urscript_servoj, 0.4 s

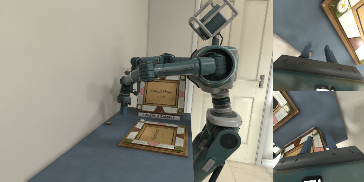R joints 92 27 -94 83 -88 87 -17, 520 -117 187, 0 0 -100, 95 -30 0, 44. L joints 82 17 -102 72 -96 75 -86, 538 85 68, 5 4 -100, -61 79 0, 44. Torso joints 429. Base. Camera 174 1181 430, 25 -95 -18, -97 -26 4
servoj([1.6005, 0.4757, -1.6449, 1.4474, -1.5355, 1.5141, -0.2969]) # right
rq_move(152) # right
servoj([1.4354, 0.3022, -1.7814, 1.2508, -1.6825, 1.3010, -1.4997]) # left
rq_move(153) # left
set_torso([0.429])
set_base([0.000, 0.000, 0.0000])

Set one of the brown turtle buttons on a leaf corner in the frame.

servoj([1.3764, 0.1515, -1.7618, 0.7772, -1.6580, 1.2357, -1.9977]) # left
set_base([0.000, 0.000, -0.0002])
